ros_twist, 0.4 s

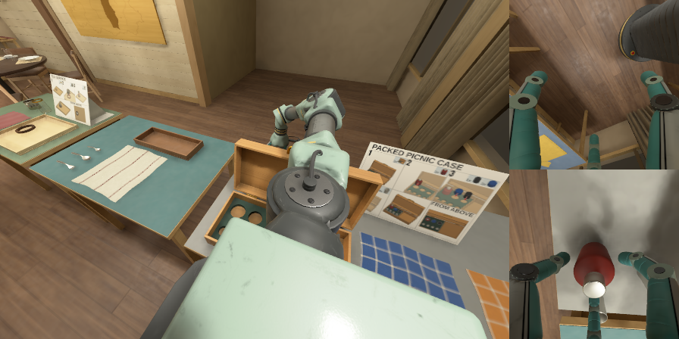R 213 -763 871, 0 0 -100, 40 92 0, 81, tips 0 -49 147, 42 24 147, -42 24 147. L 124 597 1197, 0 0 -100, 0 -100 0, 142, tips 0 82 147, 71 -41 147, -71 -41 147. Base. Head -67 46. Camera 56 -76 1482, 27 -64 -72, -92 -39 0

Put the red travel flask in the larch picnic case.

right_twist: {linear: {x: -0.001, y: -0.001, z: -0.003}, angular: {x: 0.00, y: 0.00, z: 0.00}}
right_gripper: {position: 0.073}
right_thumb: {thumb_x: 0.000, thumb_y: 0.012, thumb_z: 0.000}
right_index: {index_x: -0.010, index_y: -0.006, index_z: 0.000}
right_middle: {middle_x: 0.009, middle_y: -0.006, middle_z: 0.001}
left_twist: {linear: {x: 0.000, y: 0.000, z: 0.000}, angular: {x: 0.00, y: 0.00, z: 0.00}}
left_gripper: {position: 0.142}
left_thumb: {thumb_x: 0.000, thumb_y: 0.000, thumb_z: 0.000}
left_index: {index_x: 0.000, index_y: 0.000, index_z: 0.000}
left_middle: {middle_x: 0.000, middle_y: 0.000, middle_z: 0.000}
cmd_vel: {linear: {x: 0.000, y: 0.000}, angular: {z: 0.000}}
head: {pan: 0.00, tilt: 0.00}
